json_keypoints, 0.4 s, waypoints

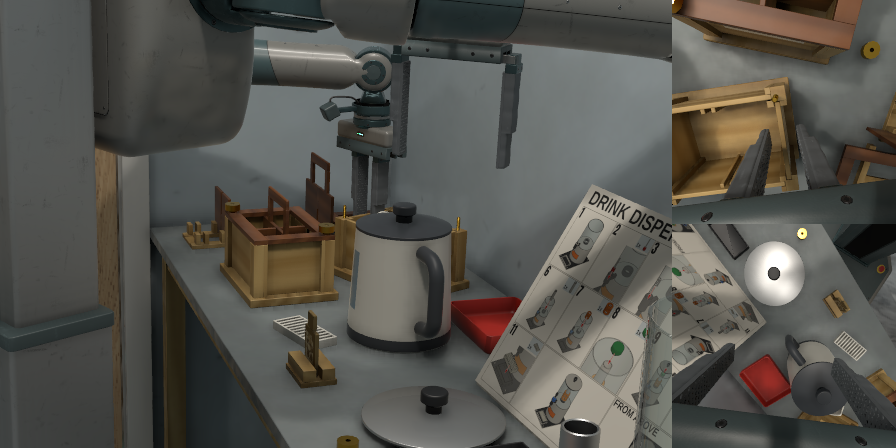R 406 -177 309, 0 0 -100, -35 94 0, 128. L 666 213 89, 0 0 -100, 8 100 0, 34. Base. Camera -662 -1063 597, 67 69 -27, 72 -69 3
{"right": {"points": [405.8, -176.9, 428.8, 431.4, -246.1, 308.7, 380.1, -107.3, 308.9]}, "left": {"points": [666.1, 212.9, 208.5, 668.5, 239.5, 88.4, 663.9, 185.6, 88.6]}, "base": [0.0, 0.0, 0.000]}

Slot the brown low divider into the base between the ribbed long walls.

{"right": {"points": [405.7, -176.9, 428.8, 431.3, -246.2, 308.7, 380.1, -107.3, 308.9]}, "left": {"points": [659.4, 234.5, 262.2, 659.3, 261.3, 142.2, 659.1, 207.3, 142.3]}}
